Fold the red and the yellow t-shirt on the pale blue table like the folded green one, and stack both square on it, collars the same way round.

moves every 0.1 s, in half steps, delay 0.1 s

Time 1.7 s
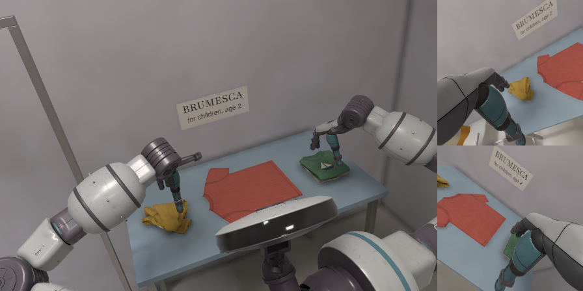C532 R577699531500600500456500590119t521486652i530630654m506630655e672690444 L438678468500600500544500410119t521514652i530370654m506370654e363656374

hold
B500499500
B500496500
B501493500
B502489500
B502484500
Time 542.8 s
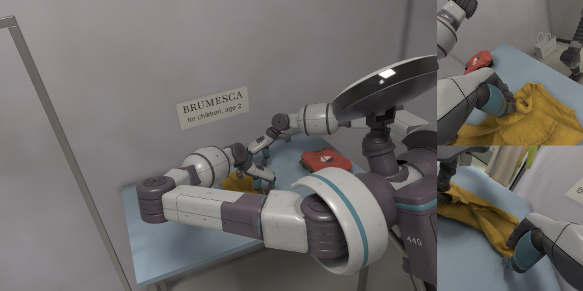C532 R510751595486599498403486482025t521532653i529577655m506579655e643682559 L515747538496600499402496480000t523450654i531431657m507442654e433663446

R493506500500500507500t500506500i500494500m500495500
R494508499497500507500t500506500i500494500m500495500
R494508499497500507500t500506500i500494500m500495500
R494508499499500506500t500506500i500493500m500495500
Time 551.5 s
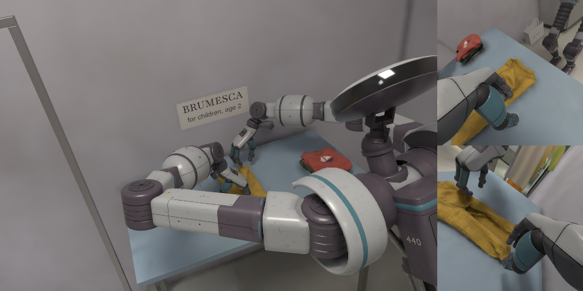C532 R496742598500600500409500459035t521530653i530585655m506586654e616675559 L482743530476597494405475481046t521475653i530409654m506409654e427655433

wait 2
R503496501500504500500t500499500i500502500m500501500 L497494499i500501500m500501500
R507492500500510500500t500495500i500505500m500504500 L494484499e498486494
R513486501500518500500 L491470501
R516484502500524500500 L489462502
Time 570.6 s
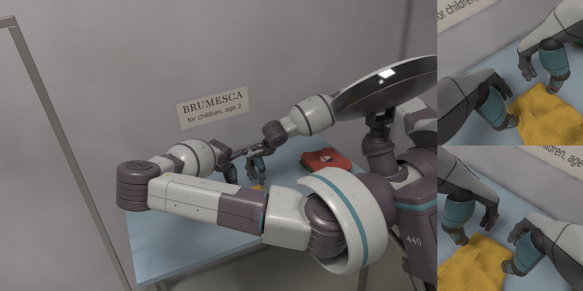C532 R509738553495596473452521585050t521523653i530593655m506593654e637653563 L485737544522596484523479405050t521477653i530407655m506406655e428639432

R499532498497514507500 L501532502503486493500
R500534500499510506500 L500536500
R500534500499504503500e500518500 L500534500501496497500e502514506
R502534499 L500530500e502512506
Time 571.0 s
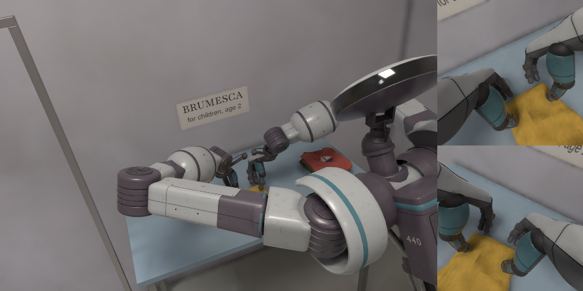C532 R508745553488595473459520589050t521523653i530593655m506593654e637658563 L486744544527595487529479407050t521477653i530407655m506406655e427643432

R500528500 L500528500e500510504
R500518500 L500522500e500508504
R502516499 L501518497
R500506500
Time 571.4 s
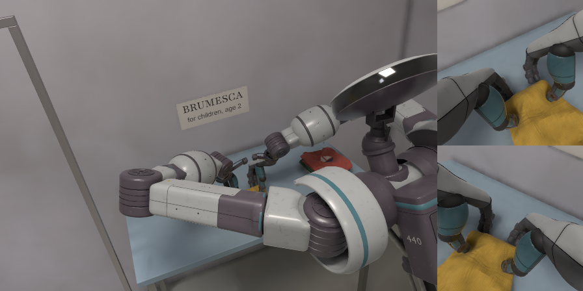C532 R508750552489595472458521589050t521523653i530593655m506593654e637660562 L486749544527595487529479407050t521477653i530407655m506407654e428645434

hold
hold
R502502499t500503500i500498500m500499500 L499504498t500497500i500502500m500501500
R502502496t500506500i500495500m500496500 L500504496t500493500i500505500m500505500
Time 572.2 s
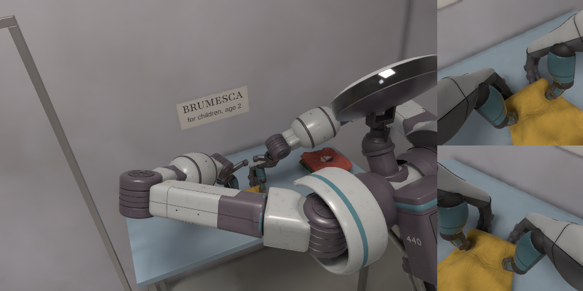C532 R509751552488595473458520589037t522530653i530587655m506588654e637661562 L486749543527595487529479407037t522470654i530414655m506412654e427645433

R501502497t500504500i500495500m500496500 L501502494t500495500i500506500m500504501
R502502496t500504500i500495500m500495500 Lt500495500i500506500m500505500
R502502496t500504500i500495500m500495500 L501504494t500495500i500506500m500506500
R501502497t500505500i500495500m500495500 Lt500495500i500506500m500506500
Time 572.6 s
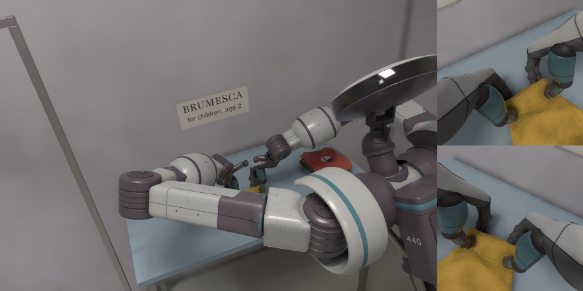C532 R509751551488595473458520589027t522534653i530581655m506582654e637661562 L486750542527595487529479407026t522466654i530420655m506419655e427646432

R501502497t500505500i500495500m500495500 L502502496t500494500i500506500m500505500
R501502494t499505500i500495500m500495500 L502502496t499494500i500506500m500505500
Rt499505500i500495500m500495500 L501502494t499493500i500506500m500506500
R502502496t499506500i500494500m500495500 Lt500492499i500507499
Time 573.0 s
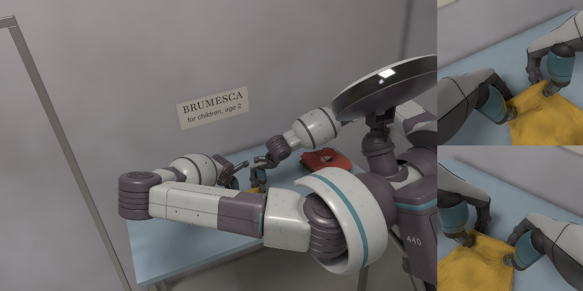C532 R509751550488595472458520589017t521538654i530575655m506576655e638661562 L486750541527595487529479407015t521461654i530426655m506425655e427646432

R502502496t500506500i500494500m500495500 L501502497t500491499i500508499m500506499
R502502496t500507500i500493500m500494500 L501504497t500496499i500508499m500506499
R502502496t500508499i500493499m500494499 L501504494m500506500
R501502494t500504499i500492499m500494499 Li500502499m500506500
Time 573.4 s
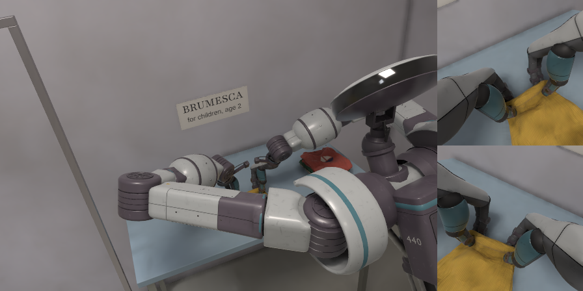C532 R510751550488595472458520589009t522542655i530570656m506571655e638661562 L487750541527595487529479407009t522460654i530431656m506430655e427646431

R501502494i500492499m500493499 L501504494m500506499
Ri500497499 L500504496m500507499
R502502499m500494499 Lm500507499
Rm500493499 Lt500490497i500505498m500503498
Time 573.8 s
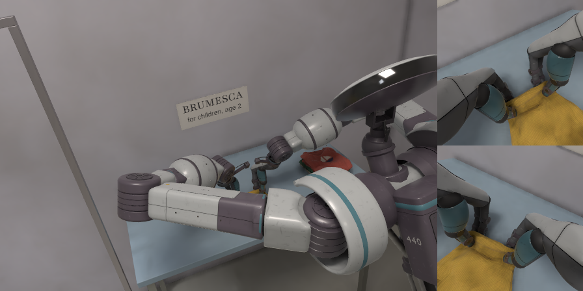C532 R510751549488595472458521589007t522540655i530568656m506567655e638662562 L487750540527595487529479407008t522461654i530431655m506434656e427646431

R500502500t500506499i500496499m500498499 Lt501477493i499513495m501506496
Rt501518495i499488496m500495497 Lt503466487i499520492m501510494
Rt502530489i499480492m501491494 Lt503463485i499522491m501512494
Rt504539484i498475489m501487493
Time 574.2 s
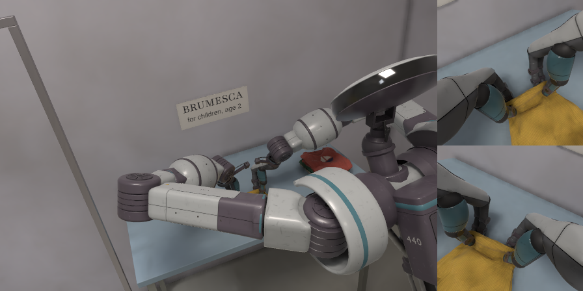C532 R510751549488595472458521589005t522541654i530567655m506566655e638662562 L487750540527595487529479407003t523458654i533434654m506434655e427646431

R500502500
Li491515493
Lt503463485m501512494
hold
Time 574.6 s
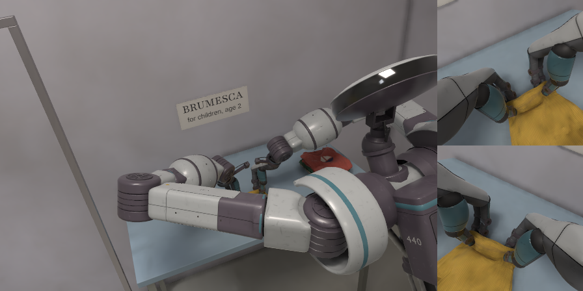C532 R510751549488595472458521589004t522542654i532566655m506566655e638662562 L487750540527595487529479407002t521458654i534436654m505435655e427646431

Li495519491
Lm502513494
R500498500 L499500498
R500490500 L499492498501502502500
R501478497503498501500 L498482497503502501500
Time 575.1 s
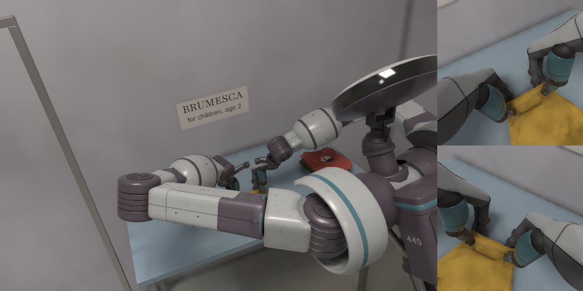C532 R510751549488595472458521589004t522542654i532566655m506566655e638661562 L487749540527595487529479407002t521457654i532435654m507435655e427646430

R501468494504498502500e506478501 L500470496504502502500e496484486
R503460491504498502500 L502460492506502501500e496482479
R505452490507498503500 L505452490507502503500e494480473
R506450487509498503500 L507452486508502502500e493484467
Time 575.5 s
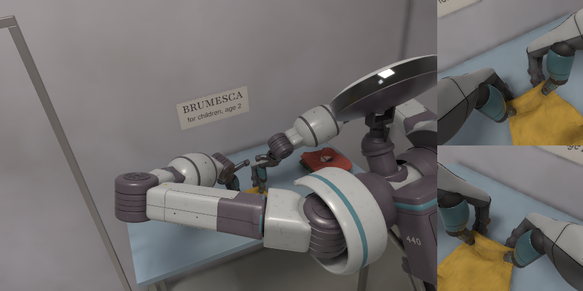C532 R511744548487596475457518589004t522542654i532566655m506566655e640656562 L487743539526596490528482406002t521457654i532435654m507435655e426643426

R507454481509498503500 L508452483509502503500t504464485e494484468
R509456477509498503500 L508454478510502505500
R509452477511498502500 L509452477510502505500
R508450476512498504500e506472498 L511452476510502505500
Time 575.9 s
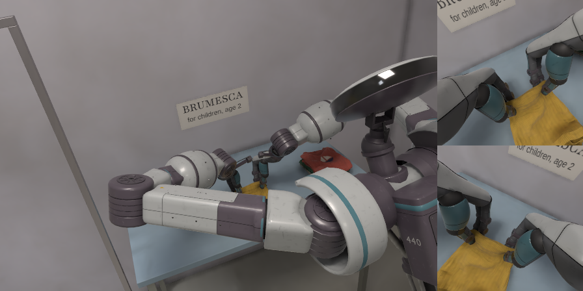C532 R512735544485597481456510589004t522542654i532566655m506566655e642653563 L489733535523597496528490404002t521457654i532435654m507435655e424640418

R509456473512498504500e504470500 L510456475510502505500
R509456473512498504500 L510454475512502504500
R509460470511498502500 L510458472512502504500
R509454470512498504500 L510454472512502504500
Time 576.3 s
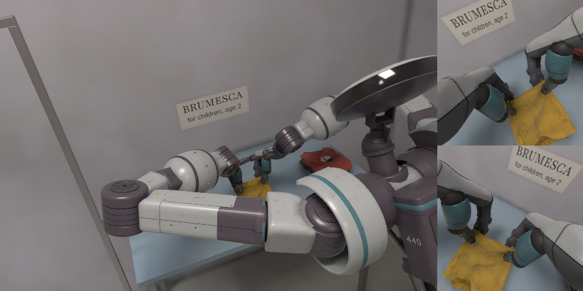C532 R514725539482598490454501589003t522542654i532566655m506566655e643647563 L491724530519598504527499404002t521457654i532435654m507434655e423640409

R513456468512498504500 L512456471512502504500e496498457
R510456472513498506500e502480499 L511456474512502504500e498494456
R508454476513498506500e499474498 L511456476512502504500e498494461
R509460480512498504500e497480499 L507460481512502504500e497502466
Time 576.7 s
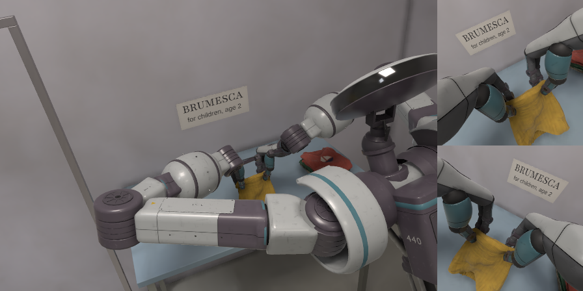C532 R516716534478598499453491588003t522542654i532566655m506566655e643644562 L493715525516598513525508404002t521457654i532435654m507434655e422640401

R502446492513498506500e498468497 L503446493515502505500e499494469
R501454497512500504500e502472499 L502452496512500504500
R498448501510500505500e503474498 L500446500512500504500
R498444504510500505500e505470497 L498444504514500503500
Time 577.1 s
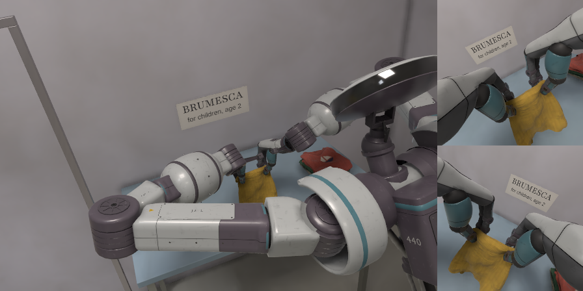C532 R517706532475596507453481587003t522543654i532566656m506567655e643637562 L493705524513597522524518405002t521457654i532435654m507434656e423638395

R500446504510500505500e504472495 L499446506513500501500
R499446506513500506500e502472496 L500448507514500503500
R499458506513500506500e503482498 L497460507512500504500
R498464508510500505500e505480497 L497464509511500502500
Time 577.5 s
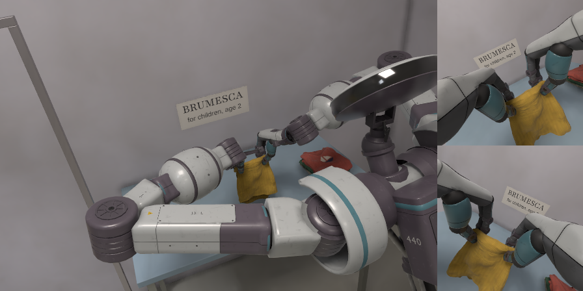C532 R516695533471595515454473585003t522543654i532567656m506567655e644632561 L493694525511595531524527407002t521457654i532435655m507434656e423637392

R500472512508500505500 L500472512507500500500
R504476517 L504476517506500501500i497521490
R509476521504500502500 L507474522506500501500
R514476525504500502500 L512476526506500501500
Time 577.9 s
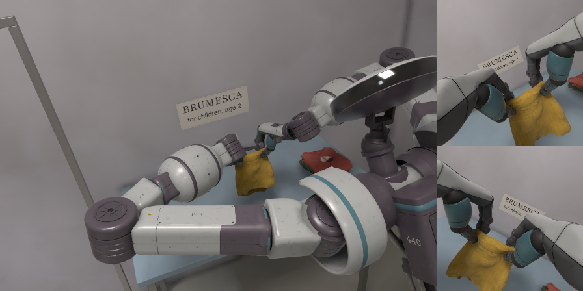C532 R516689536468593519455468583003t522543654i532567656m506567655e647630560 L493688528510593535524532408002t520456654i529434654m507434656e423636393

R516476528504500502500 L515478531
R521476532504500502500e541492493 L518480536504500502500
R524480537504500502500e544492491 L522480538506500501500
R528480539505500504500e553492490 L526480540506500501500
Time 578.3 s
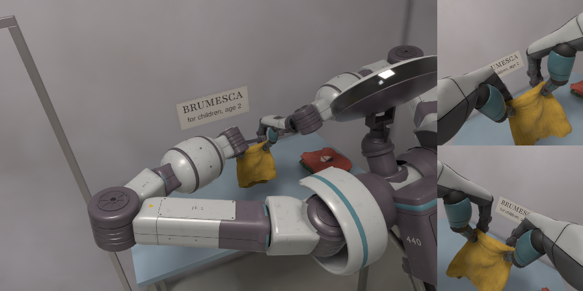C532 R520684542467592522456465582003t522543654i532567656m506567655e655628559 L496683534509592538523535409002t519456653i527434654m507434656e423632402

R529484538504500502500t503536485 L527484542504500502500
R523484528504500502500 L521486532504500502500
R511494514 L510494515
hold
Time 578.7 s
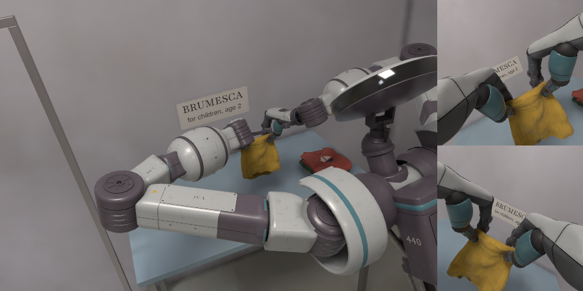C532 R525681549466591524456462581003t522543654i532567656m506567655e663628557 L501680542508591540523538410002t519456653i527434654m507434656e424631410

hold
hold
hold
hold
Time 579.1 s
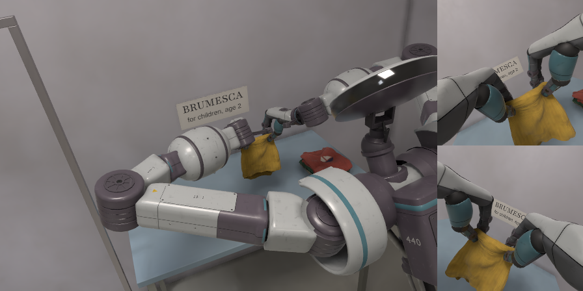C532 R524681549466591524456462581003t522543654i532567656m506567655e663628557 L501680542508591541523538410002t519456653i527434654m507434656e424631410

R501500502
R501500502
hold
L500500500
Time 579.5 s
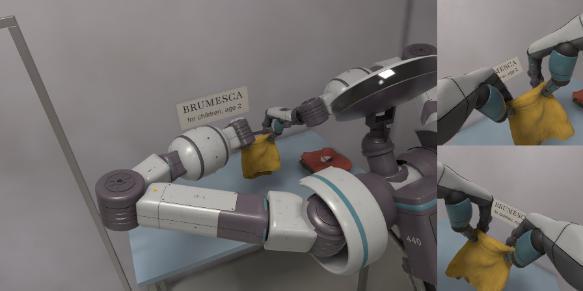C532 R525681549466591524456462581003t522543654i532567656m506567655e663628557 L501680542508591541523538410002t519456653i527434654m507434656e424631410

hold
hold
hold
R515492516 L512494518e507484526
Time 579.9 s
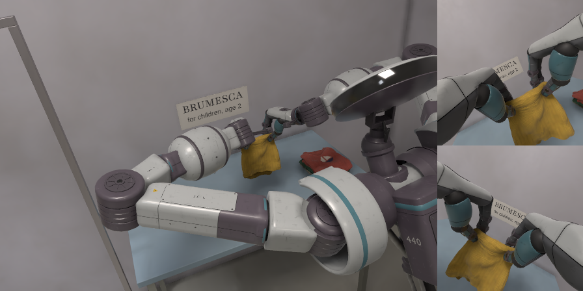C532 R525681549466591524456462581003t522543654i532567656m506567655e663628557 L501680542508591541523538410002t519456653i527434654m507434656e424631410

R529486534503500501500 L527488538503500501500e512478552
R540482548504500502500 L538484552506500501500
R544486550505500504500 L541484552
R543490548e564512480 L537488550504500502500
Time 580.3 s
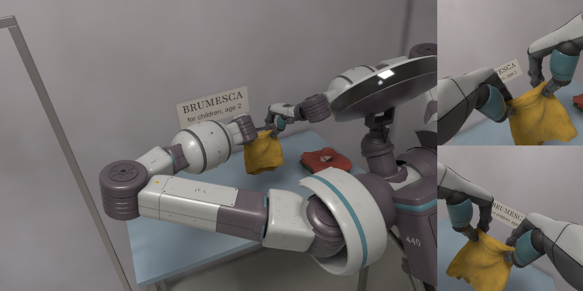C532 R530679556465590526457460581003t522543654i532567656m506567655e674630555 L506678549508590543523540411002t519456653i527434654m507434656e427627422

R541488545504500502500e562508479 L538488547506500501500
R540488543506500501500e560504478 L538488547506500501500
R542492542504500502500e557510477 L541492545506500501500
R543490541505500504500e556512476 L541492545506500501500
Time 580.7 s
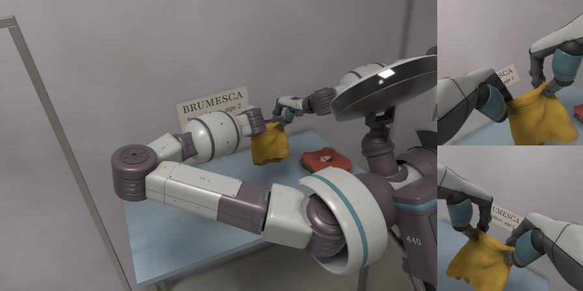C532 R538677565464589528457457579003t523543654i532567656m506567656e685631550 L514675559508589545522542412002t519456653i527434654m507434656e431625435

R545492540e557514475 L542496542506500501500
R543496537504500502500e553514475 L540496541
R542496535504500502500 L540496536506500501500
R540498532506500501500 L538498533506500501500e524496549
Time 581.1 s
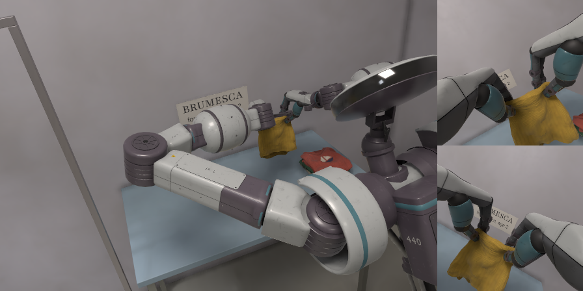C532 R547675574462587530458455578003t523543654i532567656m506567656e696634545 L523674568507588547522545413002t520456653i527434654m507434656e436624447

R541498531504500502500 L536500529506500501500e525496546
R540500529504500502500 L537500528e528496546
R540500529 L539502527503500501500e524502544
R542502528503500501500 L539502527504500502500e527502545
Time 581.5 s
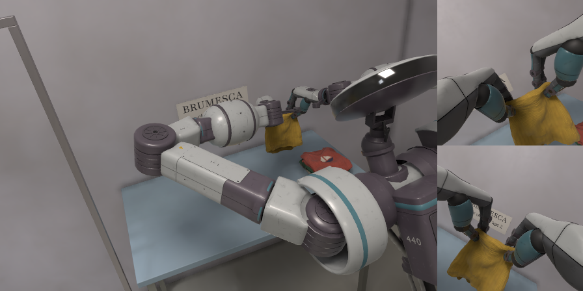C532 R555675580461586533458452577003t523543654i532567656m506567656e705637540 L530674574506587550522547415002t520456653i527434654m507434656e441624456

R542498528504500502500 L538498530e529500545
R541502526 L540502529503500501500e528502544
R542498528504500502500 L540498529504500500500e530502543
R542500528 L541502526e530506543
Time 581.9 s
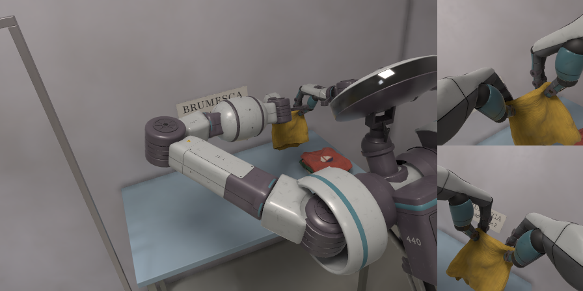C532 R563675586460585534459450576003t523543654i532567656m506567656e713639535 L538674580506586551521549416002t520456653i527434654m507434656e447624465

R543498527504500502500 L542500528504500502500e530506543
R545500528 L542500528504500502500e535502544
R546502527503500501500 L542502528504500502500e533502540
R545500528504500502500 L543500527504500500500e535502539
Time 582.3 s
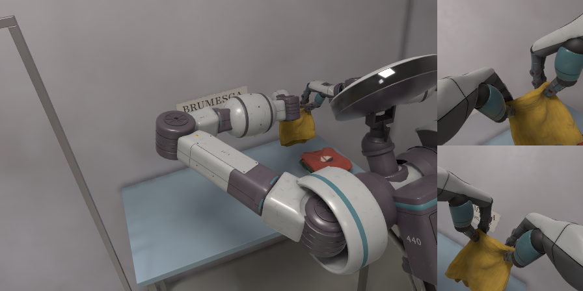C532 R571675591460584536459448575003t523543654i532567656m506567656e720642529 L547674586505585553521551417002t520456653i527434654m507434656e454624474

R545500526 L543502527504500500500e534502538
R545500526 L543502527
R548498526504500502500 L545500526504500502500
R548500526 L545500526e538504537
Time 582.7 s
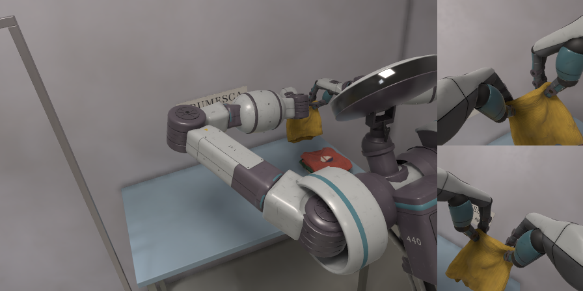C532 R580675597459583537460447575003t523543654i532567656m506567656e726644523 L556675592505583555521553418002t520456653i527434654m507434656e461625482

R547500525 L546500523504500502500e536502534
R545500521503500501500 L541498523e537498531
R538500518 L536500519504500500500e532504527
R530500514 L526500514e525502520
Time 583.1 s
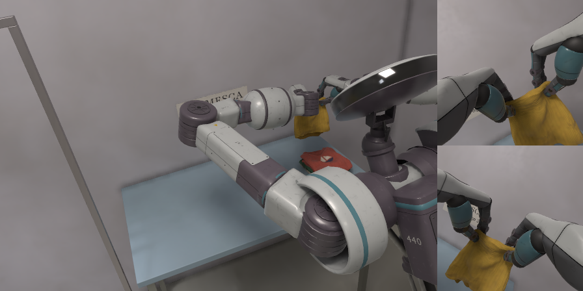C532 R589675602458582539460445573003t523544654i532567656m506567656e731647517 L565675597504582556520555419002t520456653i527434654m507434656e469626488

R518498510501498502500 L517500508
R510498505 L508500505
hold
hold
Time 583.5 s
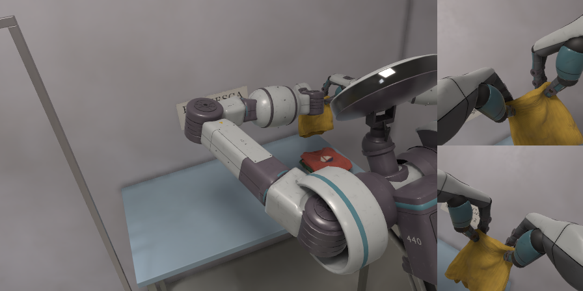C532 R593675604457582539460444573003t523544654i532567656m506567656e732647515 L568675598505582557520555419002t520456653i527434654m507434656e471626490

hold
hold
hold
hold
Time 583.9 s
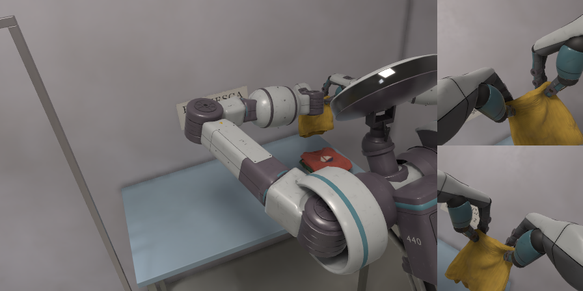C532 R593675604457582539460444573003t523544654i532567656m506567656e732647515 L568675598505582557520556419002t520456653i527434654m507434656e471626490

hold
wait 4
R499504503503500501500 L499502503501500502500
R500508507 L497508507504500502500
R499516513504500502500 L496516512506500501500
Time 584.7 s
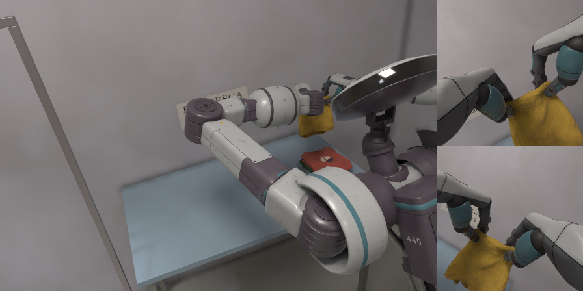C532 R592675604457581540460443572003t523544654i532567656m506567656e732648515 L568675599504581558520556420002t520456653i527434654m507434656e471626490

R498520518507500503500 L495522518508500502500
R496528519508500505500 L494528520508500502500
R495530522510500505500e499506506 L495530522509500503500e504526509
R497532521510500505500e495512508 L496532519509500503500e505530508
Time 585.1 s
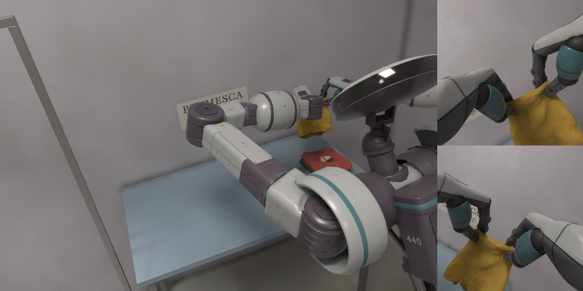C532 R592680608455578543462440570003t523544654i532567656m506567656e731649517 L567679602503579562519560423002t520456653i527434654m507434656e472632492

R499532520510500505500e498512504 L496532519511500502500e504530509
R498536516509500506500 L495536515511500502500e503532508
R497532514509500506500 L495536515511500502500e503534508
R498536511509500503500 L495536510511500502500e502534506
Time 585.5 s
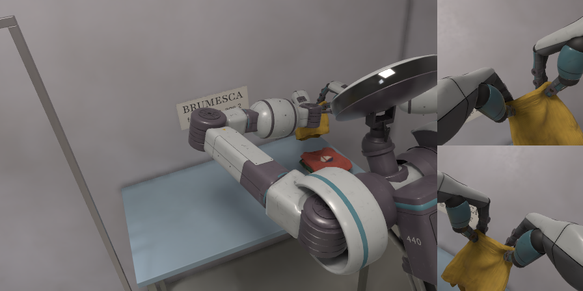C532 R591686612452574548464434566003t523544654i532568656m506567656e730652519 L566686606502574567518566427002t520456653i527434654m507434656e473638494

R498534511509500503500 L497534509511500502500e504530507
R498536508508500505500 L497536507508500502500
R499540506505500504500 L497540507507500503500
R499538506507500503500 L496538505507500503500
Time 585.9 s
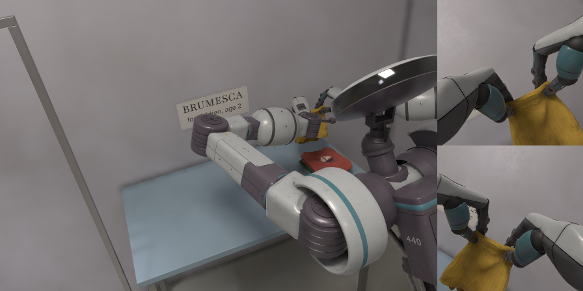C532 R590693614450569552467429562003t523544654i532568656m506567656e728655520 L566693608501570571517570431002t520456653i527434654m507434656e473645495

R499540506507500503500 L498540504506500501500e502532503
R500540504 L497538502506500501500e505528504
R501536502504500502500 L498536501506500501500e505528504
R504536495504500502500 L501536494506500501500e505528504
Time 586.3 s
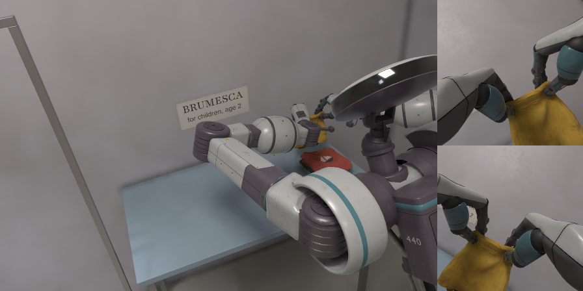C532 R590701615449567555468427560003t523544654i532568656m506567656e727657522 L565700609500567574516573434002t520456653i527434654m507434656e474651496

R507538488 L504538488e501526502
R508530483 L507530481e500520500
R509522477 L509522477e500514500
R512514471 L510514472e499510498
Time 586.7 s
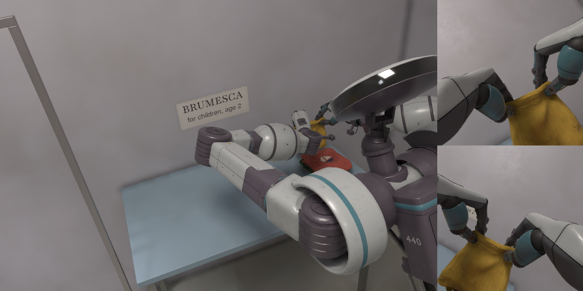C532 R590708613449565556469425559003t523544654i532568656m506567656e728659521 L566707607500566575516574435002t520456653i527434654m507434656e474655496

R514508467 L511510469e496508498
R513504465 L513506465e496504498
R514506462 L514506462e496504498
R515504464 L514504462e499504498
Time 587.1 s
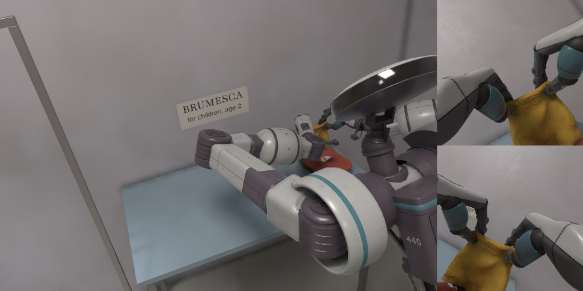C532 R593709606449565556469425559003t523544654i532568656m506567656e731659517 L569709600500566575516574435002t520456653i527434654m507434656e474656496

R515508464 L512508464e496506498
R516510466 L513508465e500506500
R513512465 L513510468e500508500
R512510471 L512508471e500508500
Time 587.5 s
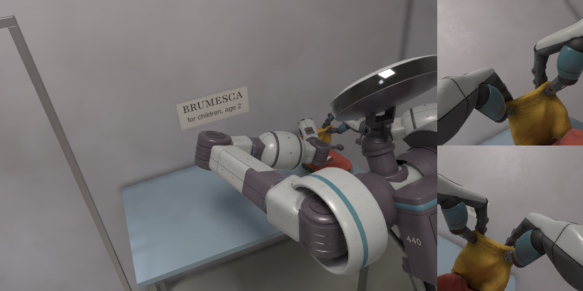C532 R596711599449565556469425559003t523544654i532568656m506567656e734659513 L571711593500566575516574435002t520456653i527434654m507434656e474658496

R511508474 L510510475e500508500
R509506480 L507508481e500506500
R506504487 L504506488e500504500
R503504493 L501504494
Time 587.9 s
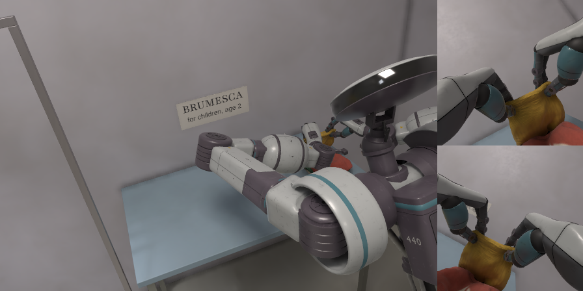C532 R598713594449565556469425559003t523544654i532568656m506567656e736659510 L573712588500566575516574435002t520456653i527434654m507434656e474659496

L501500497
hold
hold
hold
R502500496 L501502497
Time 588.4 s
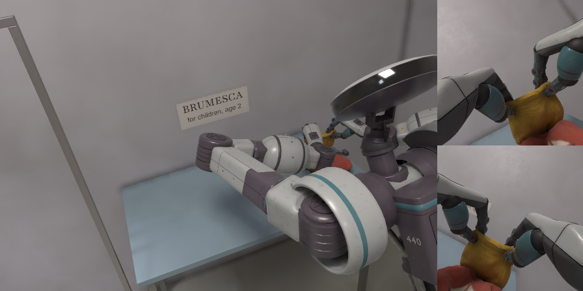C532 R598713594449565555469426559003t523544654i532568656m506567656e736659510 L573713588500566575516574435002t520456653i527434654m507434656e474659496

R503502491 L502504492
R506506484 L506506484
R509508480 L508506478
R510510475 L510510475e504506502
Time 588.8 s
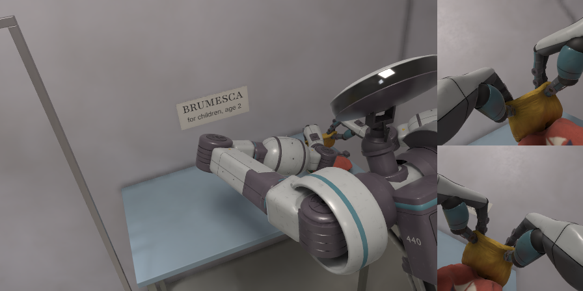C532 R599714591449566556469426559003t523544654i532568656m506567656e737659508 L575714585500566575516574435002t520456653i527434654m507434656e474661496

R512512471 L510512472500500500500e504506502
R512514471 L510514472e504508502
R513516472 L510516472e503516501
R510516472 L509518473e507514503
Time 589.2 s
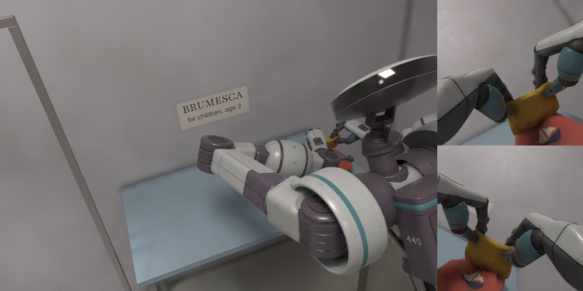C532 R601717585449565556469426559003t523544654i532568656m506567656e739658505 L577716579500566575516574435002t520456653i527434654m507434656e475663496

R510516472 L510518472e507514503
R510518475 L510518472e507514503
R510520475 L511518474e506520501
R510522475 L508520476e500542493
